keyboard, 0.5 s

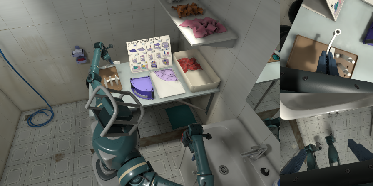R 223 983 448, 0 100 0, 27 0 -96, 110. L -311 984 1282, 32 94 13, 39 -1 -92, 3. Base. Camera 1165, -4 74 67, 100 6 0

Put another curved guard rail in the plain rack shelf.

L> x3 B 51 -82 2.3
